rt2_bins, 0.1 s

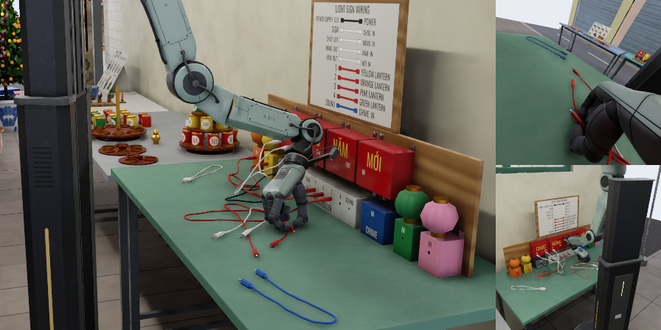R 448 -7 -1, 16 -18 -97, -75 -66 0, 9, tips 22 36 129, 24 76 130, 8 53 89, -13 48 80. Base. Camera 314 -1598 546, 1 97 -23, 100 -1 2

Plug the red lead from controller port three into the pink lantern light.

0 128 128 128 128 128 128 237 128 129 128 129 127 128 128 128 128 128 128 128 128 128 128
